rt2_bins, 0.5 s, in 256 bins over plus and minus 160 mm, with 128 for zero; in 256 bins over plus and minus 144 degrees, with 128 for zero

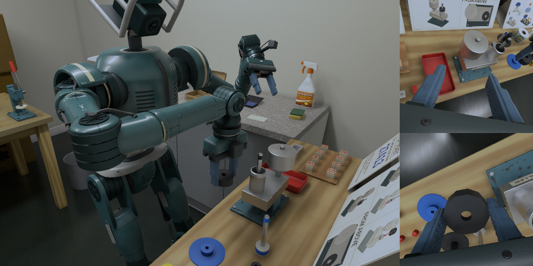R 411 -55 155, 0 0 -100, 20 98 0, 55. L 354 269 301, 63 -47 -62, -47 -86 17, 55. Base. Camera 738 -570 573, -56 71 -43, 78 62 1

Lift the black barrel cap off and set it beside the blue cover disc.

0 121 116 94 128 128 108 150 157 64 117 131 131 128 152 128 128 128
